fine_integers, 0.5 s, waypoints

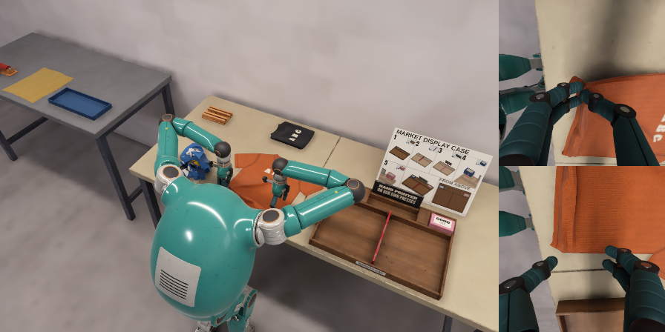R 348 -136 886, 1 0 -100, 100 1 1, 69, tips 0 -45 144, 12 42 149, -12 39 149. L 329 130 876, 1 0 -100, 100 1 1, 0, tips 0 5 142, 12 -7 145, -12 -6 145. Base. Camera -626 -549 2176, 61 35 -71, 49 -87 -1
34839,-13601,88554,22071,22235,184,6869,0,-4487,14362,1152,4238,14907,-1151,3944,14931,32863,13007,87594,22055,22241,74,0,0,491,14235,1151,-663,14549,-1152,-629,14499,0,0,0

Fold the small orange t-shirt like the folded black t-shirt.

34687,-12947,85876,22144,22312,27,7396,0,-4619,14456,1152,4505,14762,-1152,4517,14750,32305,13045,83953,22234,22214,-90,0,0,48,14095,1152,-115,14337,-1151,-187,14361,3,-8,0
